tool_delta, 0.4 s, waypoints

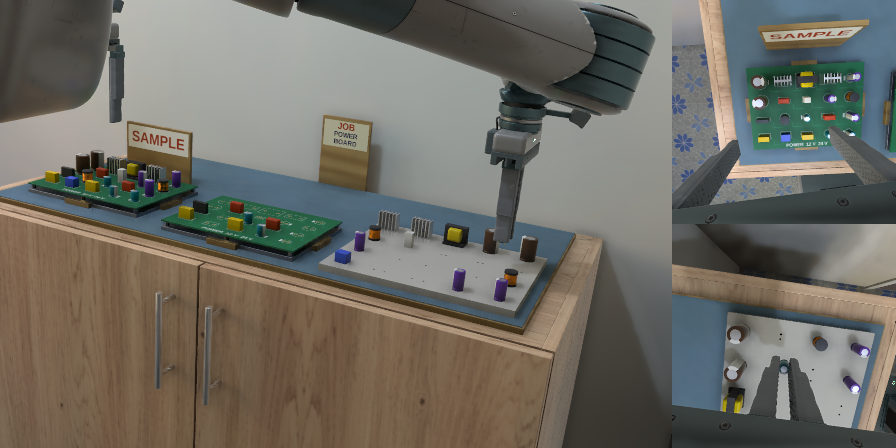R 294 361 1134, 1 100 0, -42 1 -91, 13. L -453 277 1424, 0 100 0, 94 0 -33, 128. Base. Camera 446, 2 31 95, 100 -8 0

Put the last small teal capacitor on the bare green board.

R341556491499500500497 L500500500 B500500500
